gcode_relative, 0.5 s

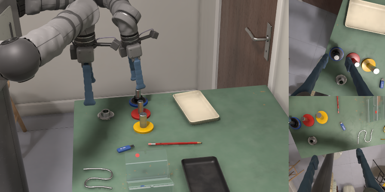R 399 -115 199, 0 0 -100, 20 -98 0, 124. L 512 145 95, 11 5 -99, 40 -92 0, 56. Camera 738 -1375 936, -11 85 -51, 99 12 -3

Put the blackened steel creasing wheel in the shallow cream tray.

T2 G91 G1 X0.1 Y0.6 Z-51.7
